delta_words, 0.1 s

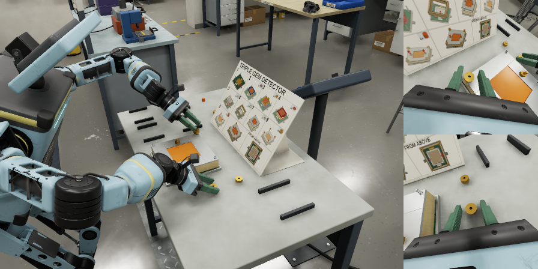R -2 730 811, 76 60 25, 30 0 -95, 42. L -60 657 1086, 74 60 -32, -39 0 -92, 34. Base. Camera 749, -3 54 84, 100 5 0

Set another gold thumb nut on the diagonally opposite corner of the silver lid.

R close 40 L right 0 tipaway 0
